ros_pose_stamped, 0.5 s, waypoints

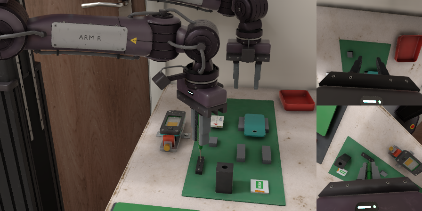R 381 -100 70, 0 0 -100, -66 75 0, 13. L 470 215 65, 0 0 -100, 100 1 0, 42. Base. Camera 464 -847 496, -20 88 -42, 98 21 -4
right_pose: {position: {x: 0.3812, y: -0.1002, z: 0.0702}, orientation: {x: 0.352, y: -0.936, z: -0.001, w: 0.000}}
right_gripper: {position: 0.0130}
left_pose: {position: {x: 0.4698, y: 0.2151, z: 0.0655}, orientation: {x: -0.705, y: -0.709, z: 0.000, w: 0.001}}
left_gripper: {position: 0.0418}
base: {forward: 0.0000, left: 0.0000, turn_left: 0.000}

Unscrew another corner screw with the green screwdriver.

right_pose: {position: {x: 0.3819, y: -0.1005, z: 0.0711}, orientation: {x: 0.352, y: -0.936, z: -0.002, w: 0.000}}
right_gripper: {position: 0.0003}
left_pose: {position: {x: 0.4699, y: 0.2152, z: 0.0653}, orientation: {x: -0.705, y: -0.709, z: 0.000, w: 0.001}}
